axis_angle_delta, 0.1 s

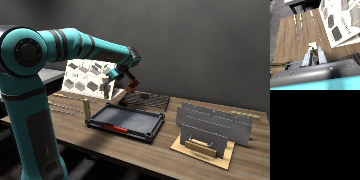R 539 241 162, -19 68 -71, 96 27 0, 19. Base. Camera -104 -545 546, 69 61 -39, 66 -75 -2

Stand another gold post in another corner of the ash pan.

position: -0.1 -0.2 0.0; gripper: 0.0
base: 0.0 0.0 0.0
